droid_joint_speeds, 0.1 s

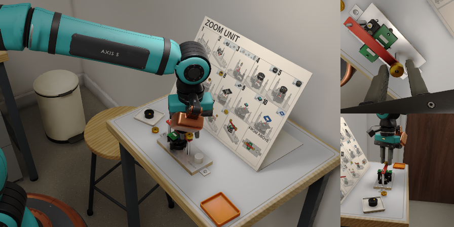R joints 38 -1 109 0 72 90, 511 -353 90, 0 0 -100, 79 -62 0, 29. Camera -96 -921 814, 54 57 -62, 72 -69 -1

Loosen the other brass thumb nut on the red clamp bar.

[0.00, 0.00, 0.00, 0.00, 0.01, 2.02, 0.73]
